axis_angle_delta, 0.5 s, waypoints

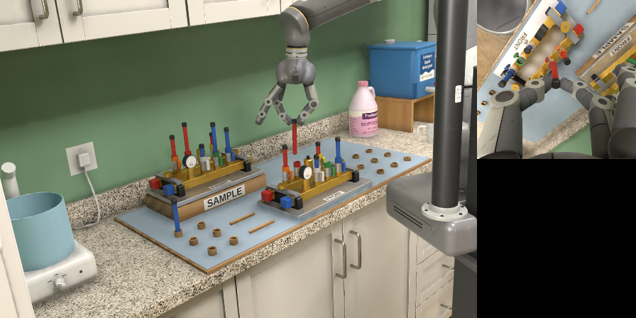R 468 278 1140, 3 8 -100, 43 90 9, 9, tips 0 -19 175, 30 99 175, 0 14 177, -30 99 175. Camera -887 789 1502, 92 -23 -31, -27 -96 -9

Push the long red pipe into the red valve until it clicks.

position: 1.6 -0.9 -2.3; rotation: -0.86 -0.51 -0.06 0.4; gripper: 0.0; thumb: 0.0 1.7 -0.7; index: 0.0 0.0 0.0; middle: 0.0 -2.7 -1.3; ring: 0.0 0.1 0.0
